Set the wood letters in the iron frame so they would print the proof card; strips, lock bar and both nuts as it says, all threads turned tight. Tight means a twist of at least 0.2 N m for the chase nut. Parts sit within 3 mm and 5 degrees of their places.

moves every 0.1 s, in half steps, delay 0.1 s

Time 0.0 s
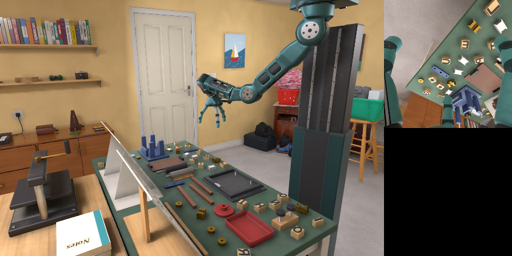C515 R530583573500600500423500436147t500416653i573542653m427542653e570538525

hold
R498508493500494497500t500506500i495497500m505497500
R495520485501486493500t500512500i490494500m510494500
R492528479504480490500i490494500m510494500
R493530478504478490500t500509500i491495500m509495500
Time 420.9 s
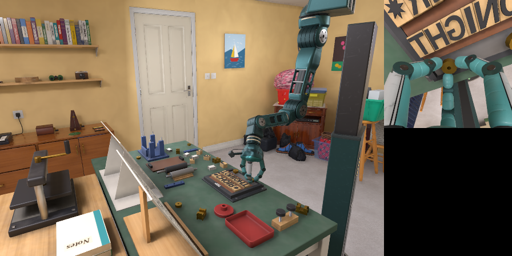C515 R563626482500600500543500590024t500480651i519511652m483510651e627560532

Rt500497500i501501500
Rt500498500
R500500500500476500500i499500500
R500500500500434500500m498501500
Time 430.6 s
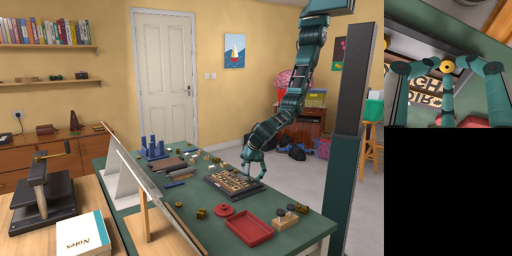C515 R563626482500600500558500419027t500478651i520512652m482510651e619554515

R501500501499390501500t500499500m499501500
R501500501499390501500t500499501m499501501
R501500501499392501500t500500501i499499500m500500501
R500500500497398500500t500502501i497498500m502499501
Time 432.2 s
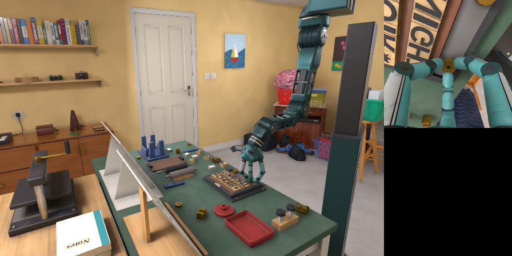C515 R563626482500600499596500527018t500482651i517510651m486508650e629560529

R503502500501602499500
R503502500501608501500
R503500500501610501500
R503500500501610499500
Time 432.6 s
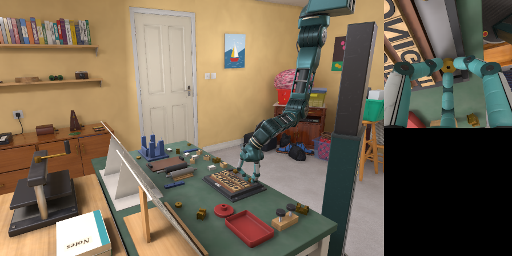C515 R563626482499600499589500455018t500482651i517510651m486508650e623556520

R503502500501610499500
R504502498501612499500
R504500498501610499500i487491493m510494495
R504500498500610497500
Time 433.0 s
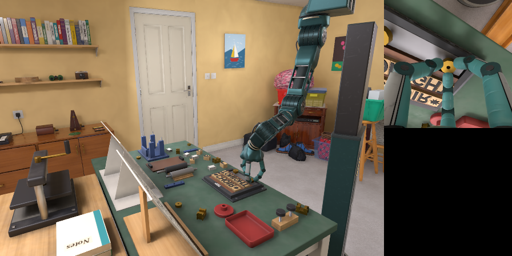C515 R563626482499600499540500408018t500482651i516510651m486508650e615551512

R504500498500610497500
R503500497500610497500i487491493
R504500496500610497500i487491493
R504500496500610497500i487491493
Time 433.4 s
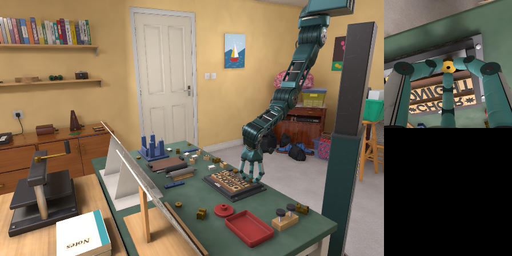C515 R563626482498600500453500412018t500482651i516509651m486508651e599539505

R504500496497610497500i487491493
R502500494497610497500i488491493
R501500496499610499500i488491493
R501500496497610500500i488491493
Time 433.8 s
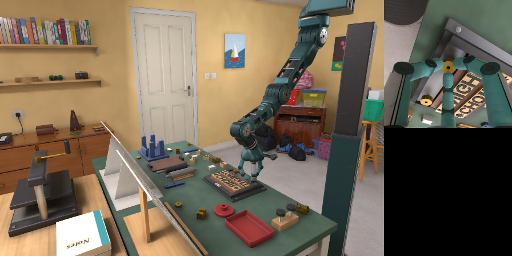C515 R563626482500600501404500471018t500482651i516509651m485508651e595539510

R501500496497610500500i488491492m510493494
R500500494497610500500i487491492m510493494
R500500494497610500500i487491492m510493494
R498500496496610502500i488491493m511493494
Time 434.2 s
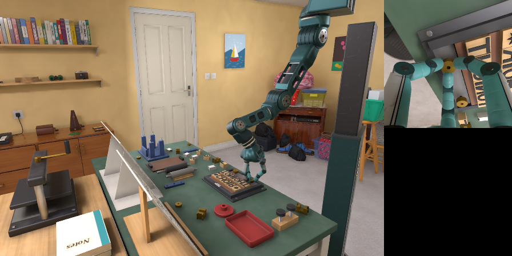C515 R563626482500600502413499549018t500483651i516509651m485509651e604549521

R500500497496610502500i488491492m510493494
R500500497499610501500i487491492m510493494
R500500497499610501500i487490492m510493494
R500500497499608501500i487490493m510493495
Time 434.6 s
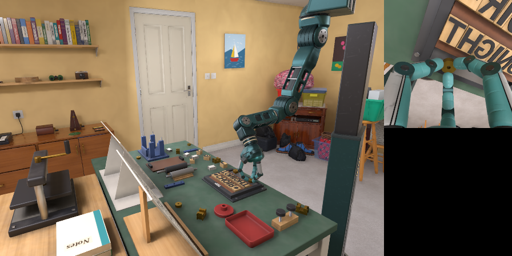C515 R564626482501600501464499593018t500483651i516509651m486508650e614555527

R499502499499608501500i487490492m510493495
R499502499499590501500t500504498i493495496m505496498
R501506499499550501500t500495502i502501501m499500500
Rt500494502i503502501m498501500
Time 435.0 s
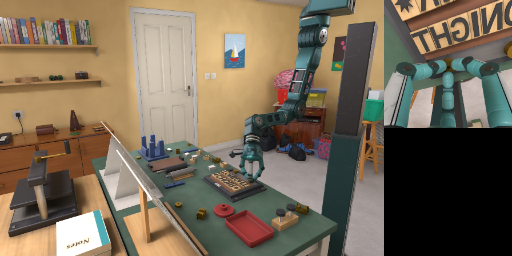C515 R563625482501600500541500591012t500488648i514508650m487508650e626560532

R501506499t500493502i504502501m497502500
R501506499503496500500t500494502i504502501m497502501
R501504501t500497501
R501504501500498500500i503502501
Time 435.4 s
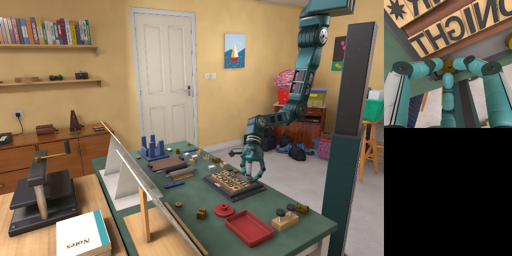C515 R563626481500600500543500590020t500481650i516509650m485509650e627560532

Ri502501501
hold
R499500501500480500500
R499500501501438499500
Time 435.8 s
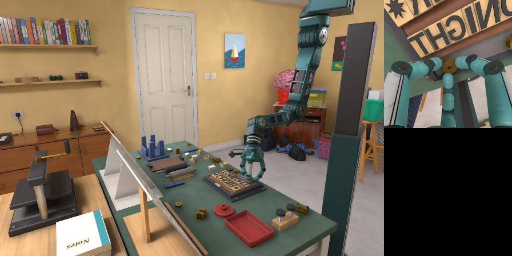C515 R563626482500600500543500590024t500480651i519511651m484509651e627560532

R499500501501404499500t500499500i499500500m499501500
R499500499500392500500i499499500
R499500499500390500500
R500498500499390499500
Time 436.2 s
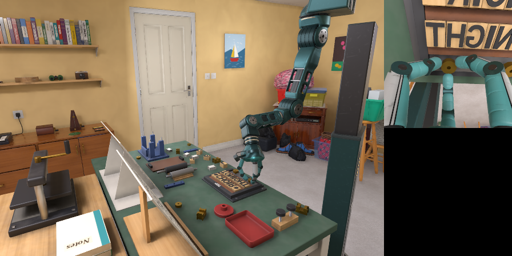C515 R563626482500600501476499597025t500479651i519511651m483510651e615556528

R500498500500390497500
R499498499501390499500
R500500497501388499500
R501500499501390499500
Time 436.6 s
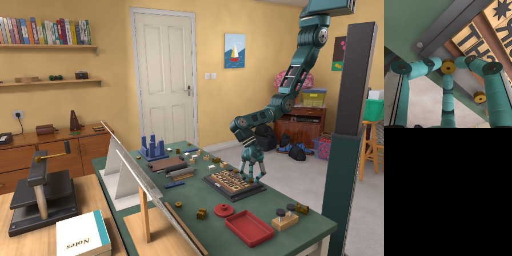C515 R563626482499600500414499550025t500479651i518511651m482510651e602547519

R501498499501390499500
R500498500501390499500
R500498500503390500500
R500498500501390501500
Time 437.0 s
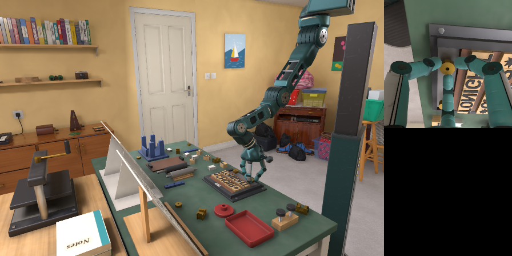C515 R563626482500600499404500473025t500479651i518510651m482511651e595538509

R503498500501390501500
R501500501501390501500m501499500
R501500501501390501500
R500500500501390501500
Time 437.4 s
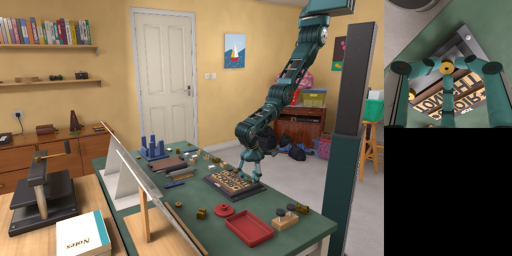C515 R563626482500600499452499412025t500479651i518510651m482510651e602541506

R500500500501390501500
R500500500501390501500t500501500
R500500500500390503500
R500500500500390503500
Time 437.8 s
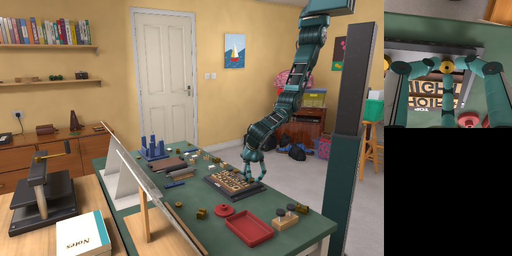C515 R563626482501600500520499402025t500478651i518510651m483510651e611548509

R503500500499390501500
R503500500500392500500
R501502501500392500500
R500502500499392501500
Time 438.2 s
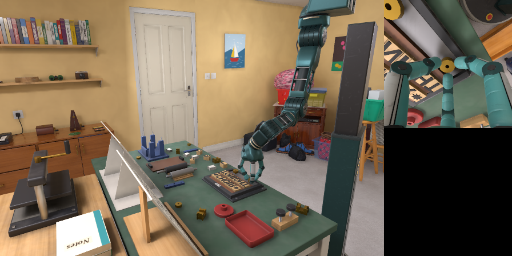C515 R563626482501600500589499454024t500479651i518510651m483510651e624557522

R501502501499394501500t500498501i498499501m501499501
R501500501499398501500t500497501
R499500501499412501500i501500501
R497502500499450501500t500504499i496498498m503498498
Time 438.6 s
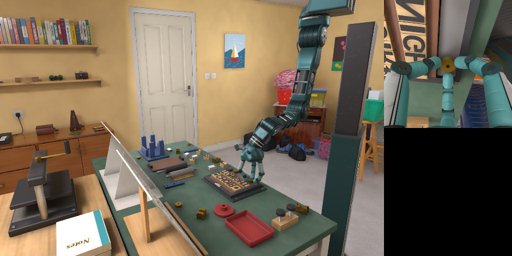C515 R564626482500600500596500528025t500477652i518510652m483510652e630560530

R497502500500486500500t500509497i490494494m509495495
R500502500t500513495i485491492m513492493
R500502500499502499500
Rt500505498i490494496m507496497
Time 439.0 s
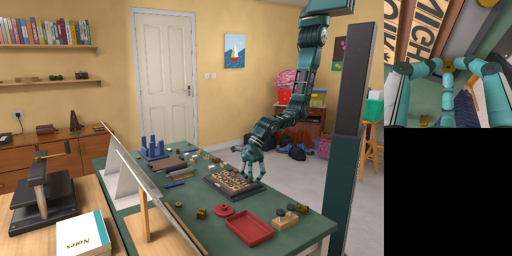C515 R563626482500600500592500540019t500482651i517510651m486508650e630560531

Rt500502500i492496497m504498499
R501506501500510500500t500498501i496498499m501500500
R500508500501544499500
R501508499501578499500t500498501i497498499m502499499
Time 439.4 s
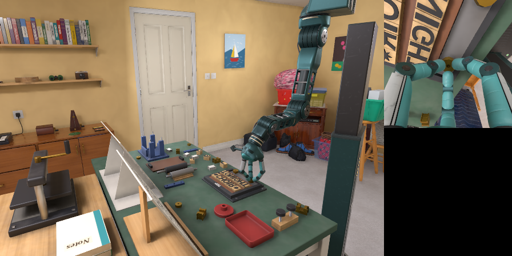C515 R563625482500600499593501538012t500486649i514508650m488507650e630560531

R501508499501598499500t500499500i496498498m503498498
R501508499501608499500t500501500i495497498m504498498
R501508499501612499500i494496497m505497497
R501508499500614500500t500503500i493496497m506497497
